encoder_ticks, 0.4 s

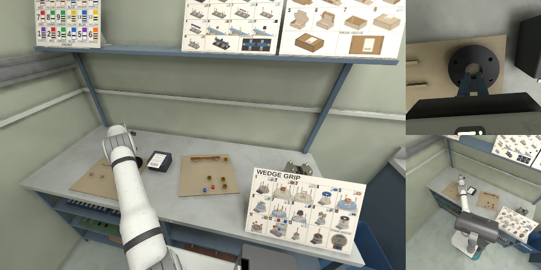R joints 48 68 48 0 64 -138, 551 -544 63, -1 0 -100, -100 0 1, 12. Torso joints 592. Base. Head -77 36. Camera -57 64 780, 18 -79 -59, -98 -22 0
2593,2824,2594,2047,2779,478,12,592,0,0,2048,1168,2455

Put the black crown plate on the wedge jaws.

2594,2826,2599,2048,2771,478,12,592,0,0,2048,1168,2455
